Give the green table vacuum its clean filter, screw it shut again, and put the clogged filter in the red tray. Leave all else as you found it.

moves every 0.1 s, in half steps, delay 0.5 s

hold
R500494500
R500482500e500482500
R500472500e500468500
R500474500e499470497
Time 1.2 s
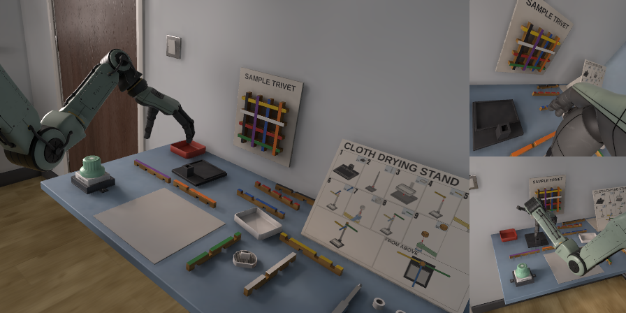C524 R455606526511599510599490496115t519487648i527625649m505626650r484626645e395588442

R498486499e498486499
R500496500
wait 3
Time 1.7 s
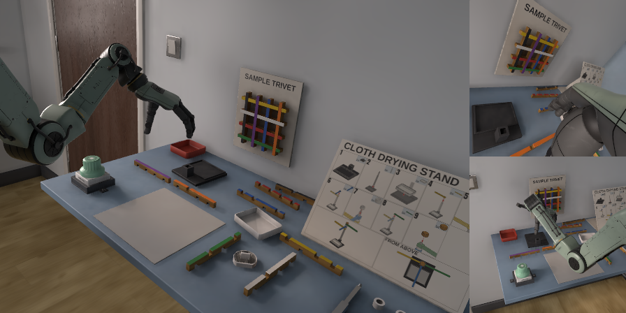C524 R455601526511599510599490496115t519487648i527625649m505626650r484626645e395583442

hold
hold
Ri501500500m501500500r500482501
Ri503500500m502500500r500449490
Rm502500500r502428457
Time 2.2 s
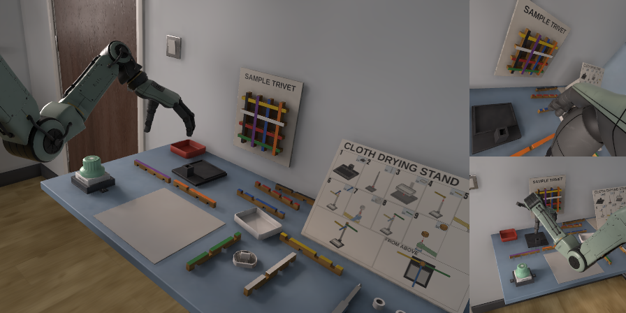C524 R455601526511599510599490496115t519487648i527625649m505626650r484626645e395582442

Rm502500500r503447438
Rr502479450
hold
Rr500500493
R498500499t500501500i500496501m500499500
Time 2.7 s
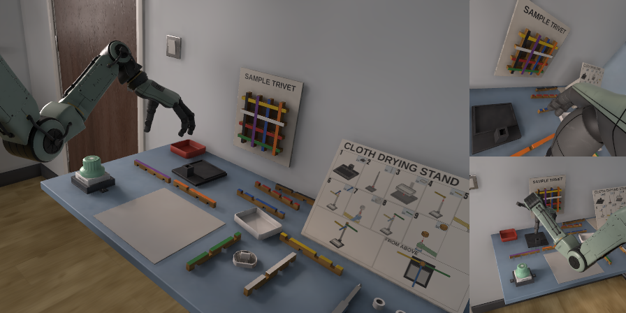C524 R455601526511599510599490496115t519487648i530625649m507626650r484570631e395582442

R485504498499498502500t500504501i500493501m500496500
R465508496499496502500t500507501i500491500m500492500
R438514492496494502500t500509501i501490500m500490500
R414520490495492504500t500510500i501490500m500489500
R391526488494488506500t500511500i500490500m500489500
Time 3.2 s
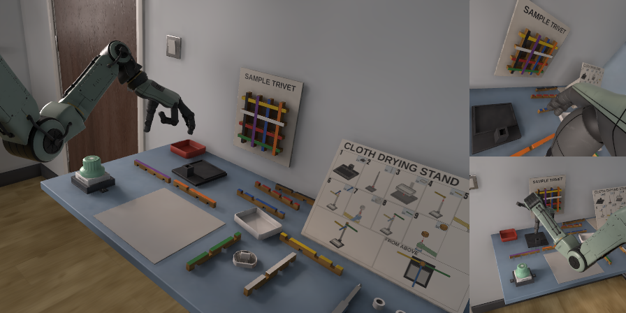C524 R455601526511599510599490496115t520487648i530624649m508626650r486548580e395582442

R376530487492486507500t500511500i500490500m500490500
R372532486492488507500t500511500i500496500m500490500
R376532487492488507500t500504500i500495500m500495500
R387528488493488508500t500503500m500495500
R400524489494488506500t499500500i500499500m500499500
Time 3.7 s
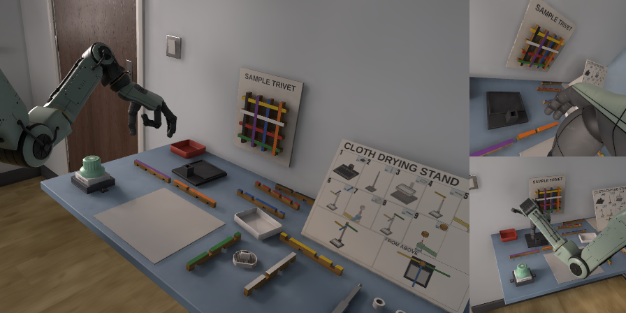C524 R436606524507599508600493504088t520502649i531607650m508610650r486548580e387586436

R423518490494492506500t500511500i500496500m500495500r500500498
R447512495495494504500t500501500i500499500m500498500r501500500
R473506498t500503500i500497500m500497500
Rt500498500i500501500m500501500r500500501
R500500500t500499500
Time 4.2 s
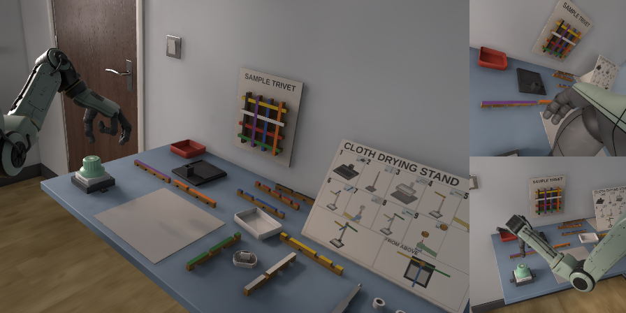C524 R403614520502600502599498515070t520511649i531600650m508600650r486548580e377589430

R500500500
Rt500501500i500499500m500499500
R498510503500510500500t500501500i500499500
R496522507502520501500
R495534509502530501500
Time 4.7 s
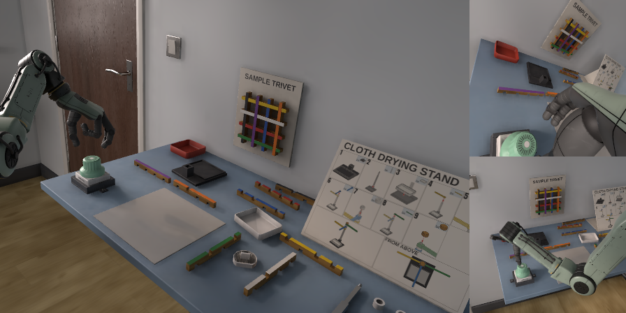C524 R396615519500600500598500518065t519514649i531598650m508599650r487548579e375589430

R494544510499538502500
R495548509499530502500
R499546506500516500500
R499540502500508500500
R500532500i500499500m500499500
R501522498t500504500i500495500m500495500
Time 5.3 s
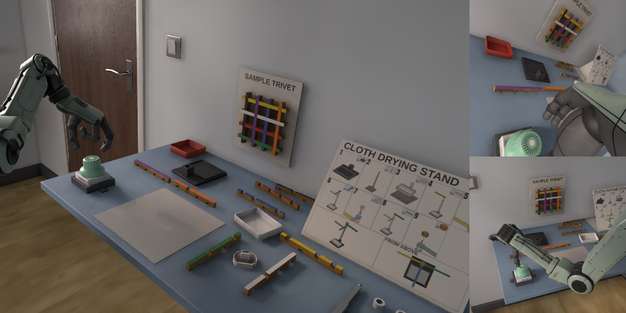C524 R395621520500600501600500500064t519515649i531598650m508598650r487548579e374587435

R501510498
R500502500t500505500i500495500m500495500
Rt500504500i500495500m500495500
Rt500504500i500495500m500495500
Rt500504500i500495500m501500500
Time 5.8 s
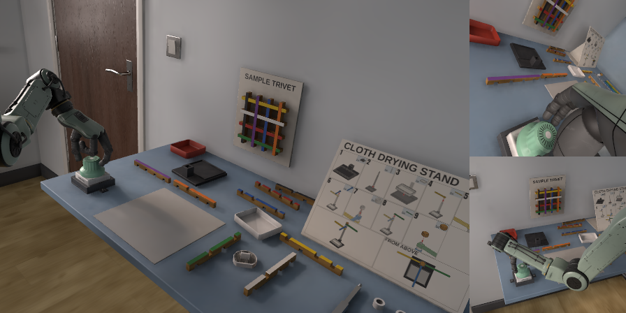C524 R394632522500600500599500488063t519515649i531597650m508597650r487548580e374586436

Rt500504500i500499500m500501500
Rt500504499i500498499m500497499
R500500500500498500500t501516497i499491498m500490498r500500498
R500500500500484500500t502527493i498485497m500485496r500500496
R500498500500464500500t502532491i498483496m499484495
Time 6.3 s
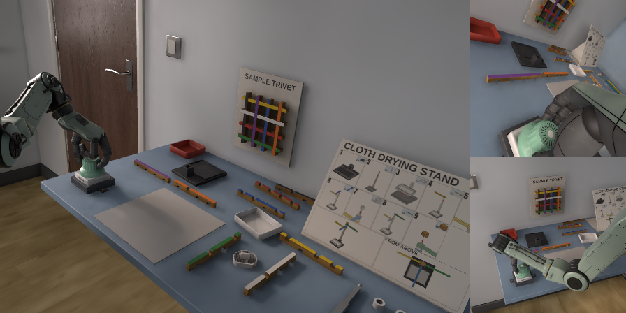C524 R395633522499600500599501488049t520521649i531589650m508590650r487548580e374587436

R498500499500444500500t502532491i498482496m499483495r500500496
R499500502502426501500t498532491i499481496m500484495r500500497
R499500502502418501500r500500497
R499500502503422499500r500501497
R500500500503426499500
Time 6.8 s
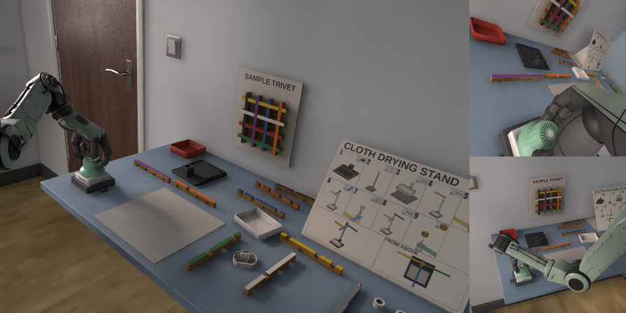C524 R395633521499600500600501501045t523524648i530588650m507588650r487548576e374588432

R500500500502430501500i498483496r500501497
R500500500502434501500
R500500500502438501500r500501497
R500500500502440501500
R500500500502440501500
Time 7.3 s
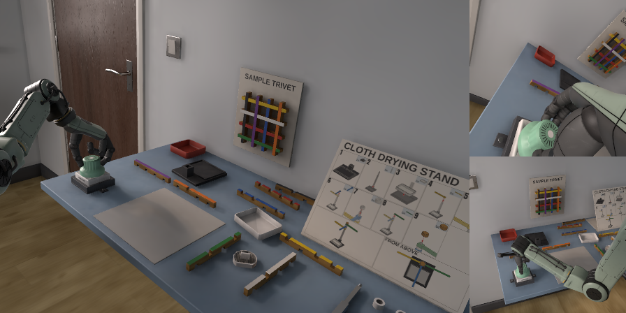C524 R394633522500600500575500566044t519524648i531587650m508588650r487549571e378594414

R500500500502440501500r500501499
R500500500503440499500
R500500500503438499500
R499500502500438500500
R501500503500436500500
